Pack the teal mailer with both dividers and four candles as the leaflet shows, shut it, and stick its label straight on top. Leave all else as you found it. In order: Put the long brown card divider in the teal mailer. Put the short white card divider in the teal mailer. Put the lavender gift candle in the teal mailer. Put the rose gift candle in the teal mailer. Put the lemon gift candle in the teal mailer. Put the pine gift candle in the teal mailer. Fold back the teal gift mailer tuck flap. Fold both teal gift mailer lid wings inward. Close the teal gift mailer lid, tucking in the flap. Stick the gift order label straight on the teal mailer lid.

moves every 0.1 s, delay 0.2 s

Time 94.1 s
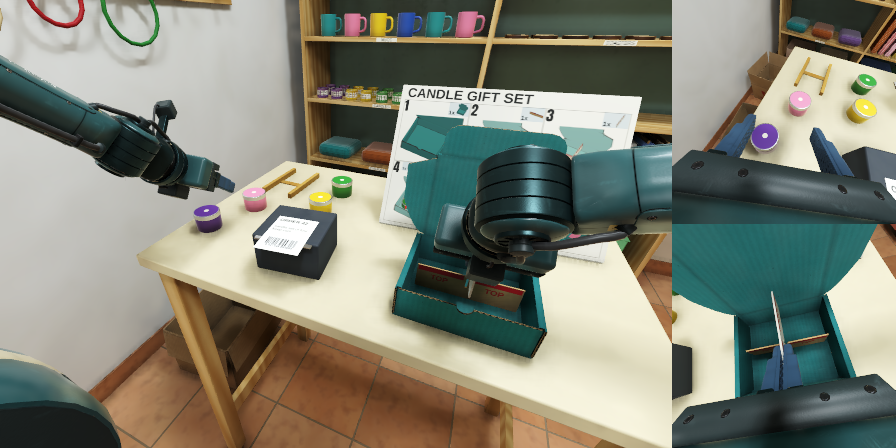C532 R550570338526576559591500459001e594506266 L439567392510562578598507482076e416484295 E525532

L491505501492490498500e502501504
L492505500492490498500e503502505
L492505501492490498500e501503505
L493504501492490498500e495506506
L493505501492490497500e487511506
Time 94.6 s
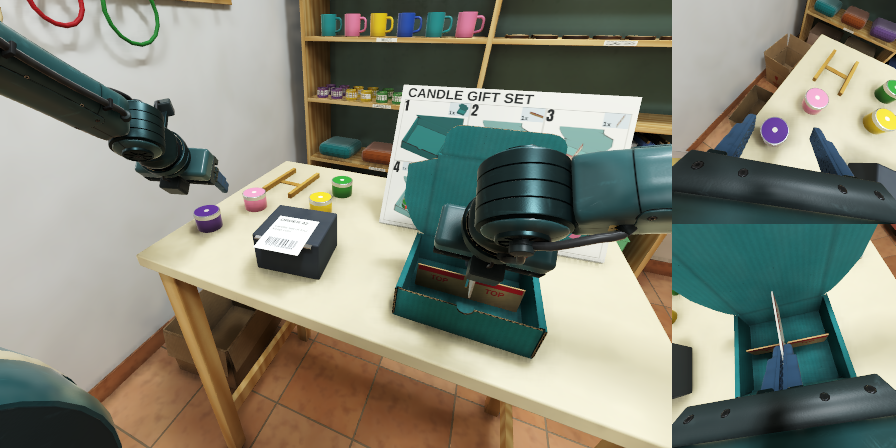C532 R550570338526576559591500459001e594506266 L435568394499572570600502500076e418485297 E525532

L494504500494492498500e487511505
L497502500497496499500
hold
hold
hold
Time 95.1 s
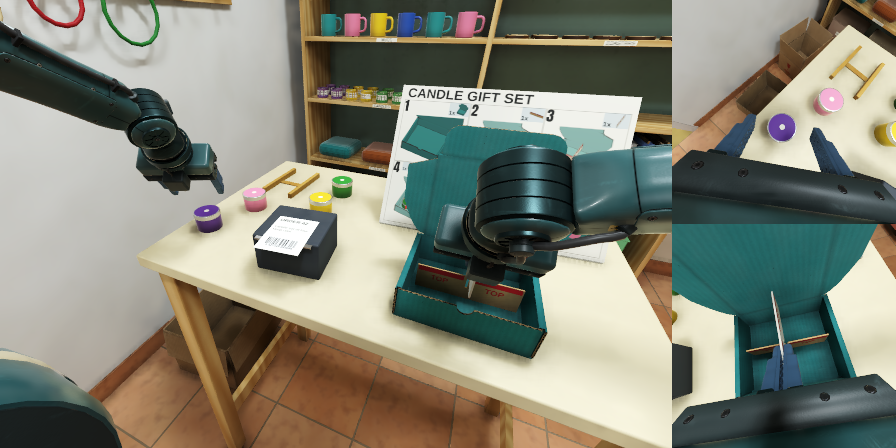C532 R550570338526576559591500459001e594506266 L433570394493578563599500511076e414489299 E525532

hold
L500498501501500500500
L500496503502500499500
L499493505504501498500
L499491507505501497500e492502496
L499488508507501496500e490503495
L499485510509501496500e490503494
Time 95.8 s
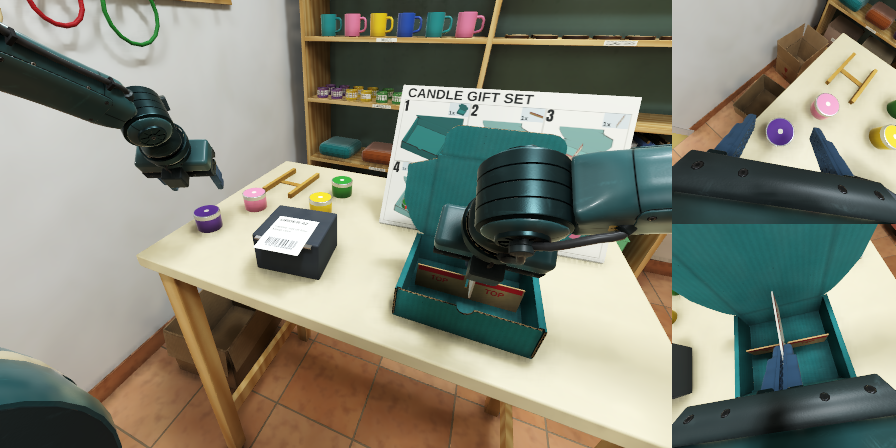C532 R550570338526576559591500459001e594506266 L432567396496574567599497509076e412489298 E525532

L500482511510502495500
L500480511510503493500
L501478511511504492500
L503476510512505492500
L504475508513506492500e484508490
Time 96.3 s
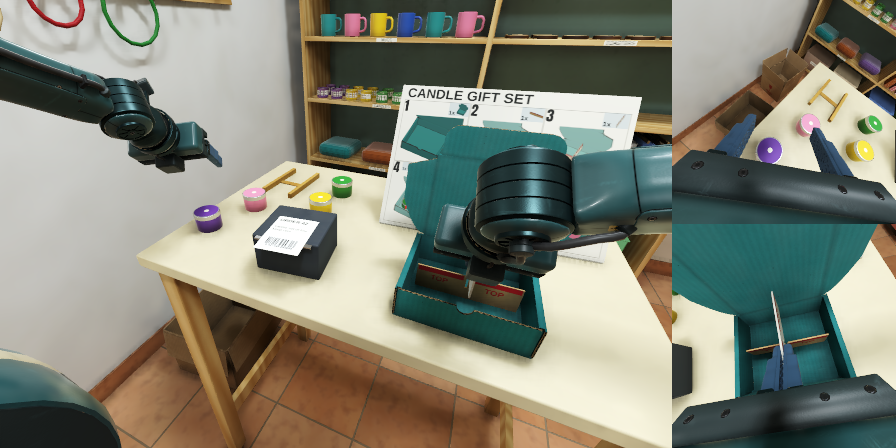C532 R550570338526576559591500459001e594506266 L432556402507561579599484503076e405491294 E525532

L505474506513507491500e484509490
L507473504512508490500e481512490
L509473501511510489500e480515490
L511474498510512489500e480517491
L513476494510513490500e481518491
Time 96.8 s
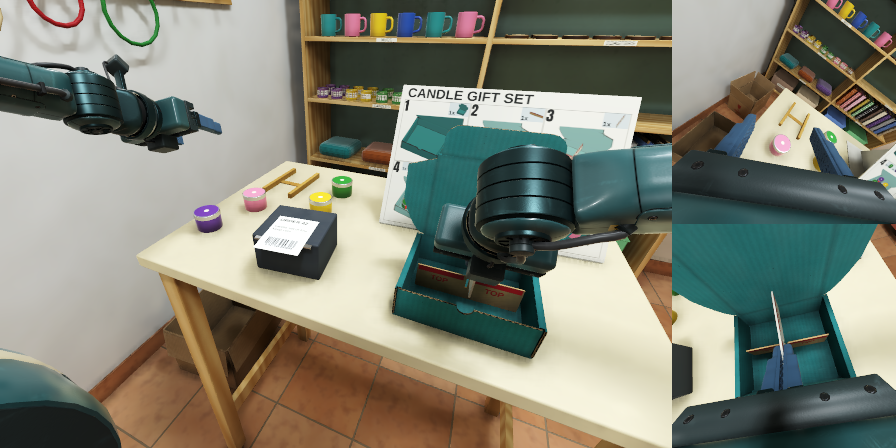C532 R550570338526576559591500459001e594506266 L436541404529538588593467483076e396497289 E525532

L514479490508514490500e481520492
L516483486506516491500e482522493
L518486482505518492500e481525494
L518493480503518494500e484524495
L518498478500518496500e486525497
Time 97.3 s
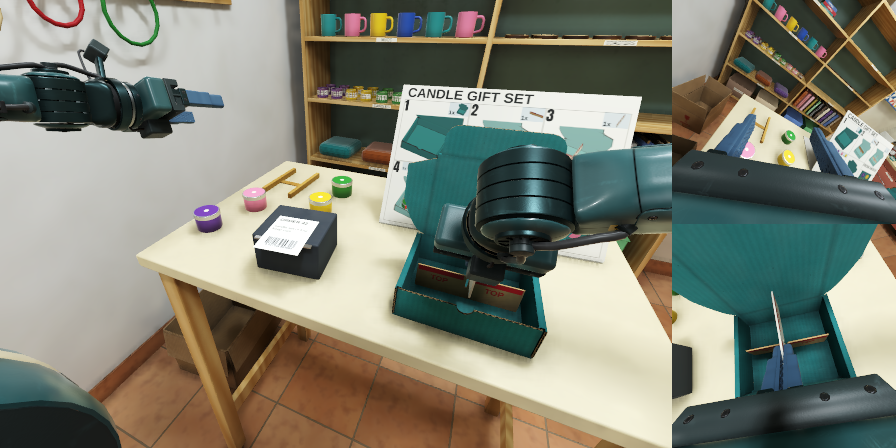C532 R550570338526576559591500459001e594506266 L444531397558519579577457454076e386508284 E525532

L517503477498517498500e488526499
L516508476497517500500e489526500
L515514476495516503500e491526503
L513519478494515506500e493527505
L510523480492513508500e496526508
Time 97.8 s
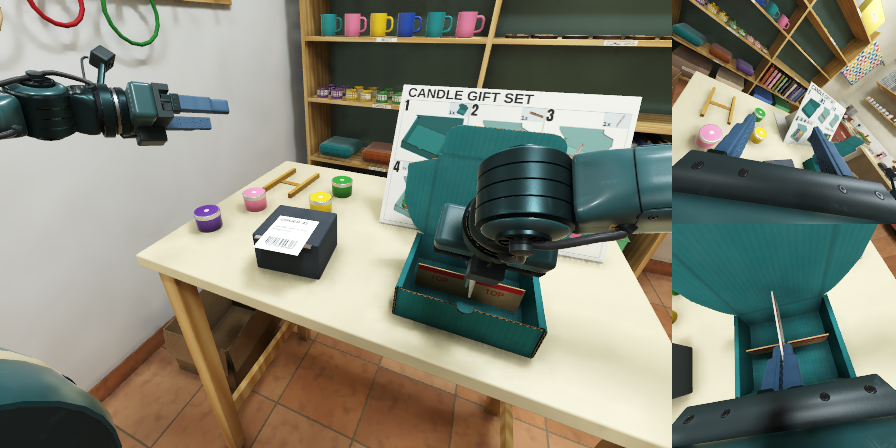C532 R550570338526576559591500459001e594506266 L453533384580521556558453434076e380522284 E525532

L507526483491510510500e497525507
L504527487492507512500e499523509
L501528491491505514500e501523512
L497528496491502515500e503521514
L495526500492499516500e504519514
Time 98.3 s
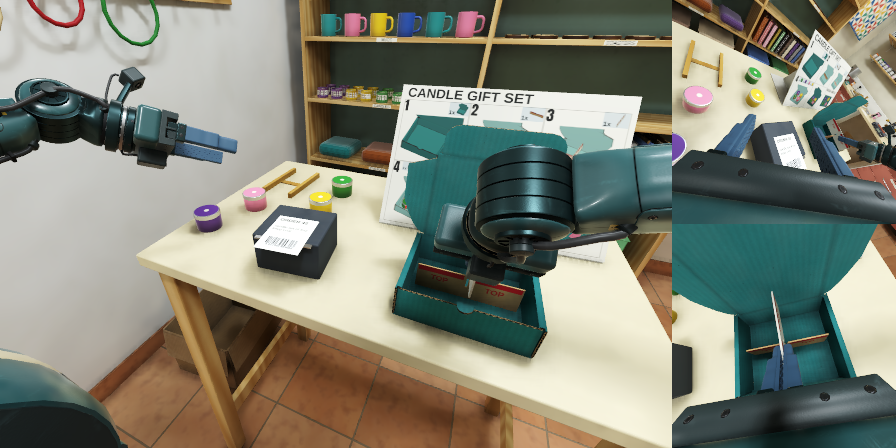C532 R550570338526576559591500459001e594506266 L455548376581545537557454432076e378535289 E525532

L492524504493495516500e505517515
L490520508494492516500e507516515
L488515510495491515500e508516516
L486511512496489515500e508513516
L486507514498486514500e509510516
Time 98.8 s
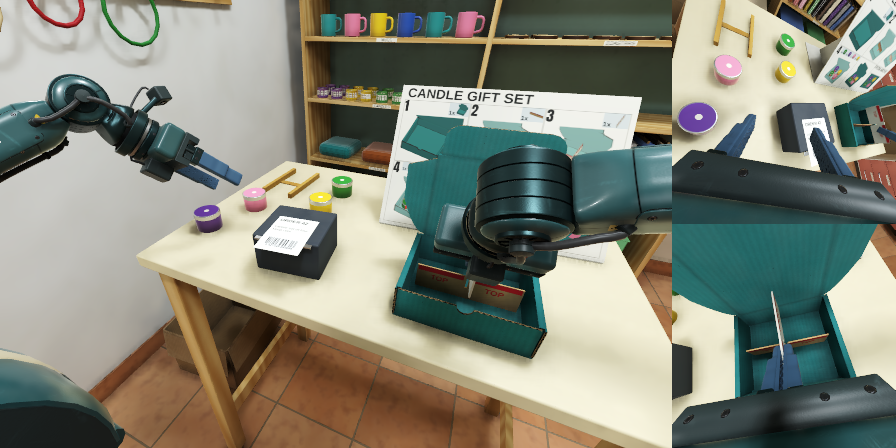C532 R550571338526576559591500459001e594506266 L450560379560571537575466444076e382545297 E525532

L486503515499485513500e509507516
L485499515500484512500
L485494514502484510500
L486492513503484509500
L487490512503484508500
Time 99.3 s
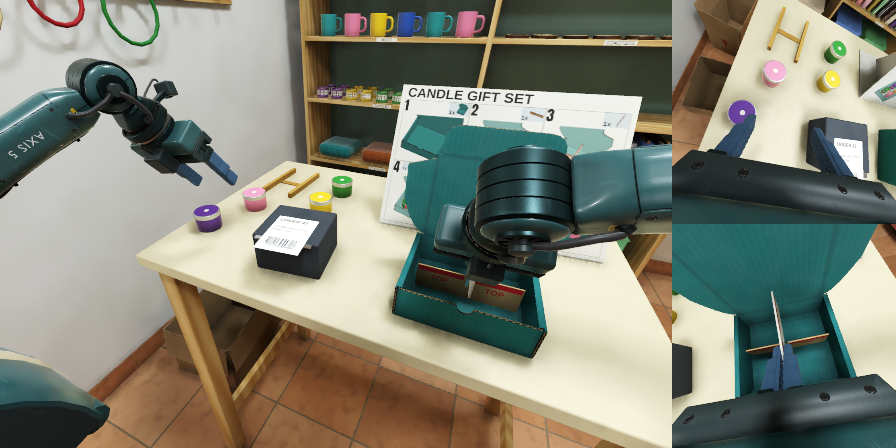C532 R550570338526576559591500459001e594506266 L441560387526583550595487472076e387548305 E525532

L488489511503485506500
L489488509504486505500
L491488507504488504500
L493488506504489503500
L493490505503490503500
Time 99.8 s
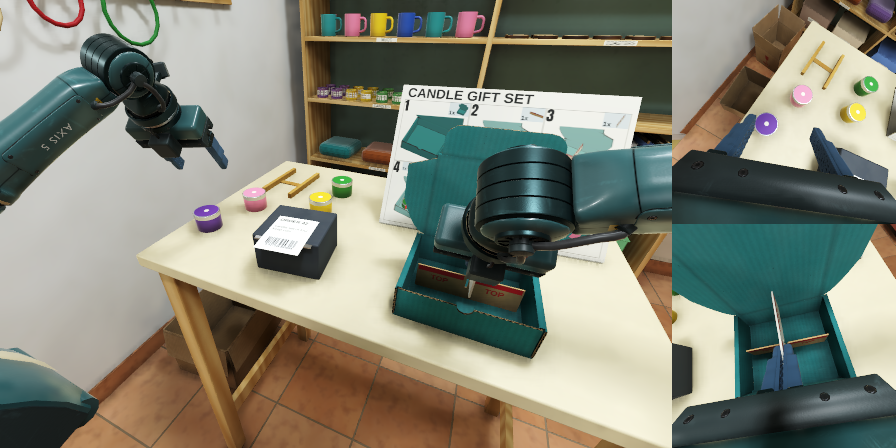C532 R550570338526576559591500459001e594506266 L435553393503580559600497498076e392549311 E525532

L494491504503492502500
L496493503502494501500
L498496501501497501500
L499498500501499501500
hold
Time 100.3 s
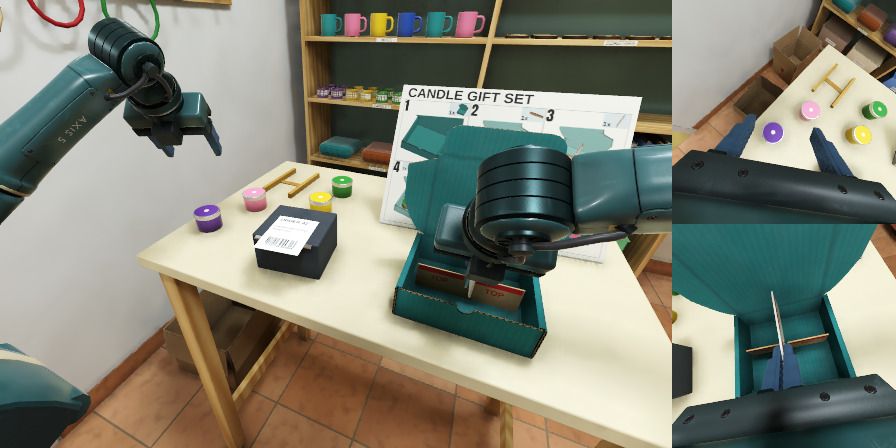C532 R550570338526576559591500459001e594506266 L433550394494578562599500510076e395549313 E525532

hold
hold
R504507502 L498513501
R507513504499501500500 L496526501
R506513503 L495536501
R502511501 L495539501500499499500
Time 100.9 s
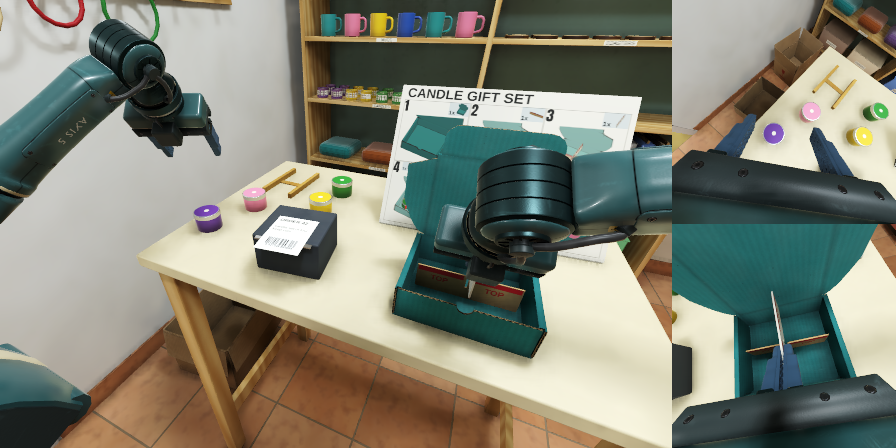C532 R551572339526577559591500459001e595508267 L432553394493578563599500510076e392550311 E525532

R500510500 L496532501
R499510500 L497521500500500500500
R499510500 L498511500
R498510500
R498510501
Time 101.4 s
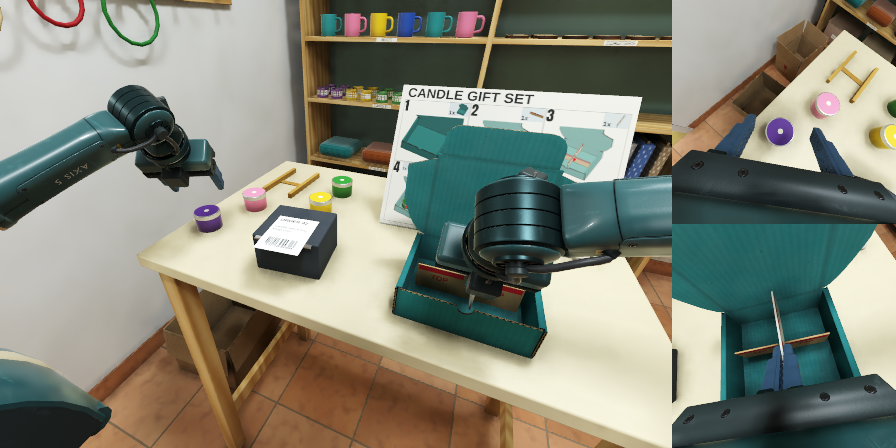C532 R552578339527577558591500458001e595511268 L430569395493578562599500511076e388551305 E525532

R498510501
R499509502e497502503
R499509502
R501509503
R501507505
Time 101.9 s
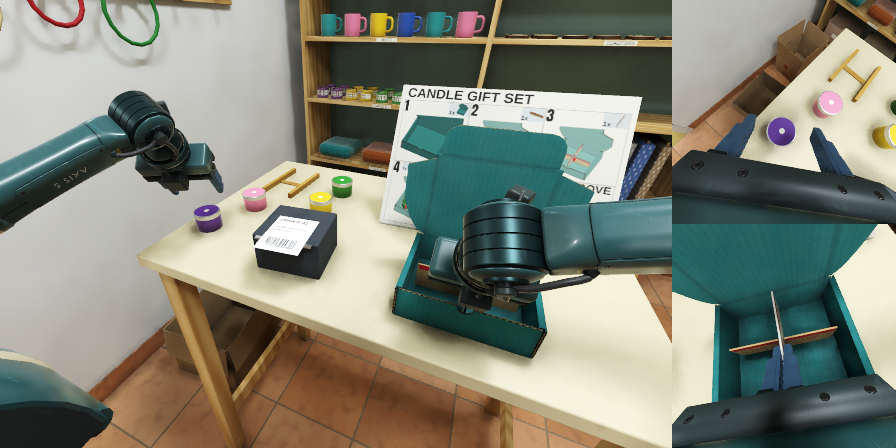C532 R551584340527577558591500458001e594513271 L430570395493578563599500511076e388551306 E525532

R501507504
R500507502
R500504500
R500503499500500500520
hold
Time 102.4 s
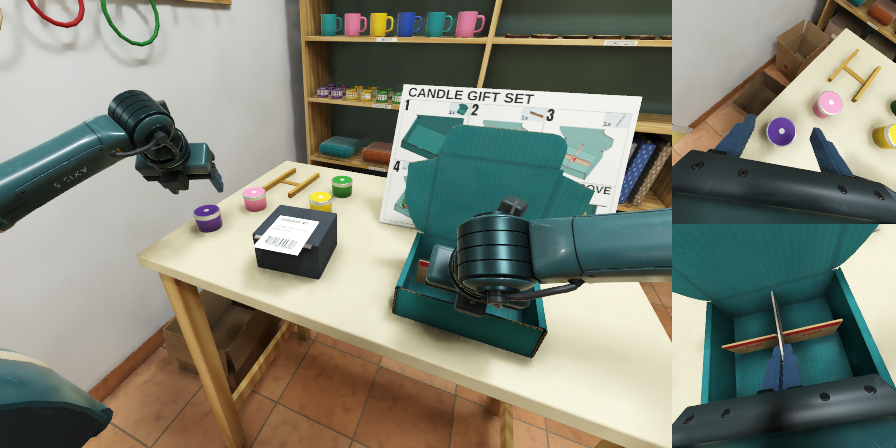C532 R551587342527576558591500458001e593515272 L430570395493578563599500511076e388551306 E525532

R500502500
hold
hold
hold
R500497500
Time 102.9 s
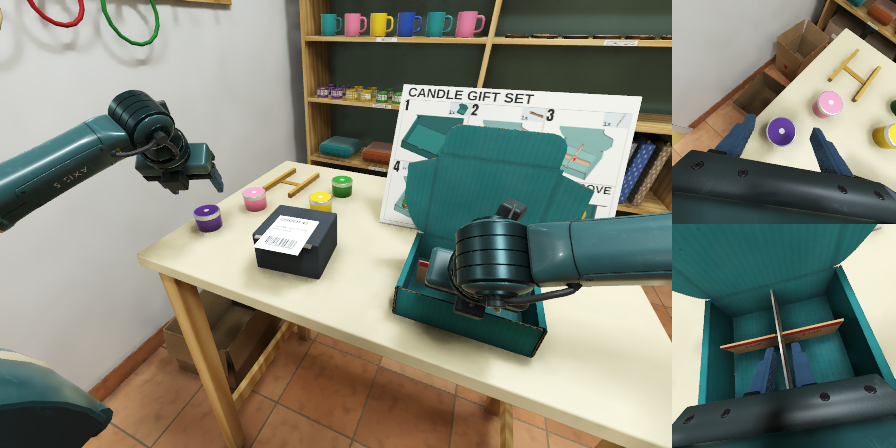C532 R551588341527577558591500458021e593515272 L430570395493578563599500511076e388551306 E525532

R500485498
R500471496501501501508
R502464494503502506500e511483483
R506462491507504512500e521486475
R513463487513507522500e538497462
R519463484517509531500e551510450
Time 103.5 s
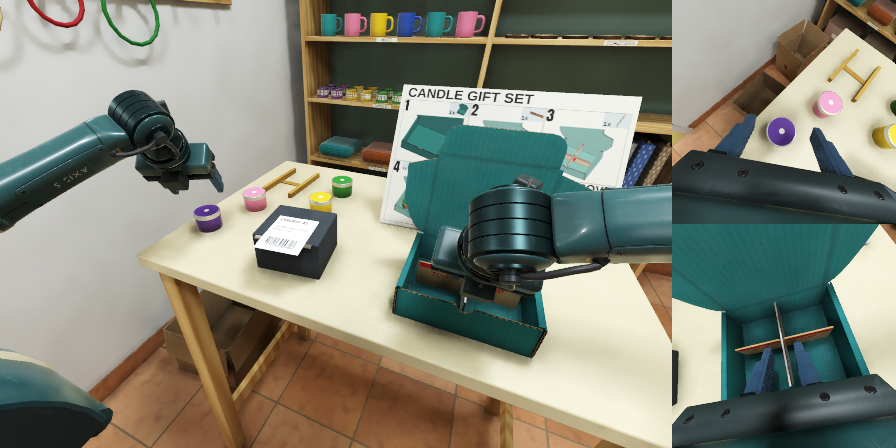C533 R552575339524576560590507456029e599509264 L430570395493578563599500511076e388551305 E525532

R522464484517510537500e553521444
R522466487513509541500e546529443
R522470492509507543500e536532446
R522473495505504544500e526531451
R521476498499502544500
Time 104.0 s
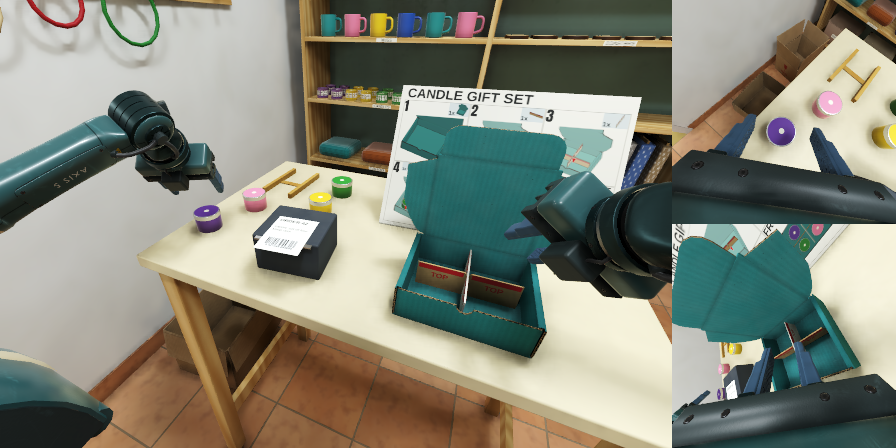C532 R562556332490561579555569453029e624520235 L430570395493578563599500511076e388551305 E525532

R521477500495500543500
R521480503492499541500e508531486
R521482505489497539500e506537497
R521485506484495539500e502531508
R520487508481493539500
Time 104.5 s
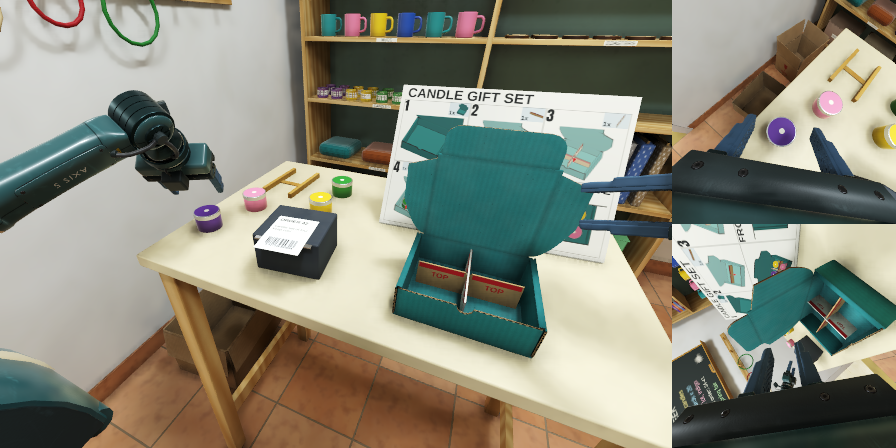C532 R574544331450541576486583446029e630537223 L430570395493578563599500511076e388551306 E525532

R520488511478491537500
R520490513475489534500
R518491513476489531500
R516494512479490526500
R513495509484493518500
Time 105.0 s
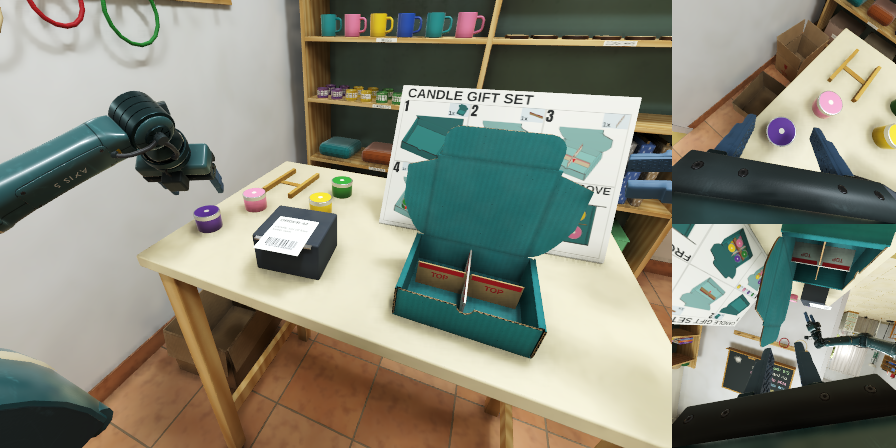C532 R585537337418521553454531417029e627545237 L430570395493578563599500511076e388551305 E525532

R509496506490496511500
R504498503495498506500
R501500501
hold
hold
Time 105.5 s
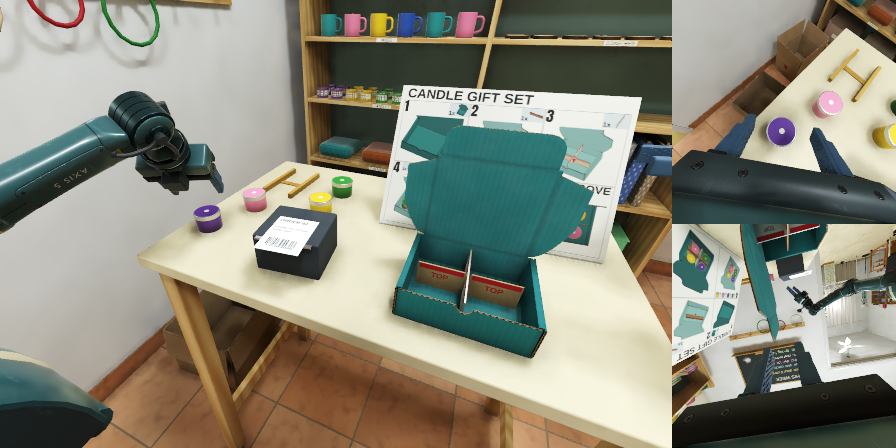C532 R590536340409508542458500409029e623546246 L430570395493578563599500511076e388551305 E525532

L501512503
L501524506
L501526506
L500521504
L500517501
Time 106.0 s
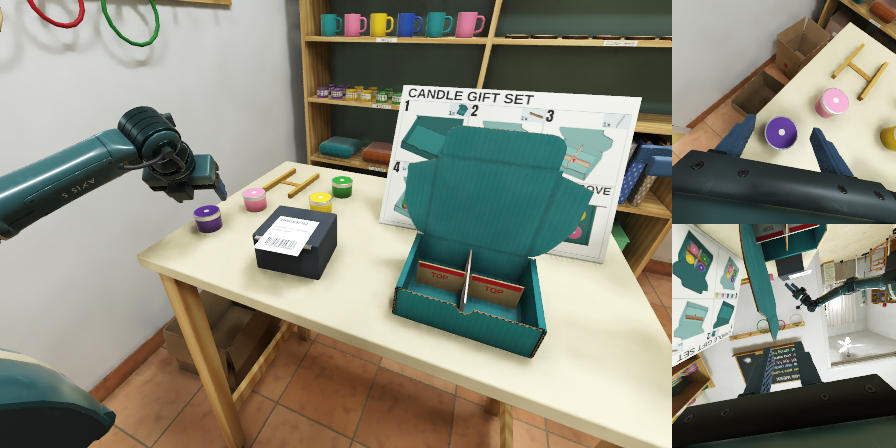C533 R590536340410509542458500409029e624546246 L430578397493578562599500511076e388552305 E525532

L500514500
L500508500
hold
hold
L500500500500500500460
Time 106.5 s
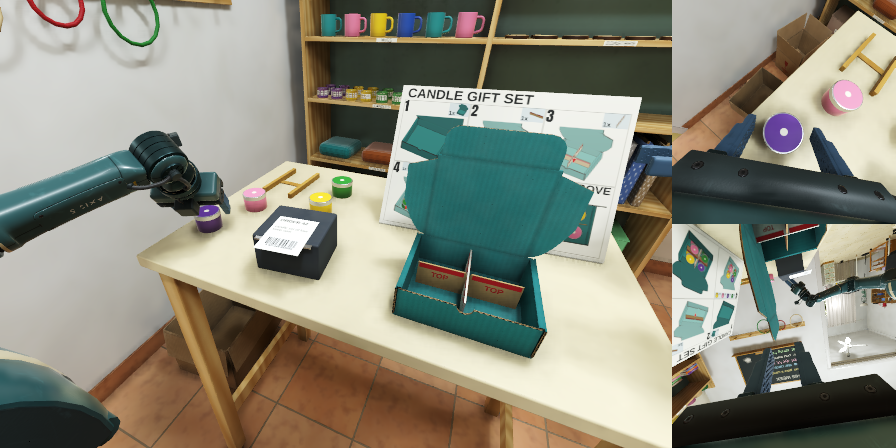C532 R590536340410509542458500409029e624546246 L430584397493578563599500511076e387553305 E525532

L500500500500500500460
L500500500500500500460
L500500500500500500460
L500500500500500500460
L500500500500500500490
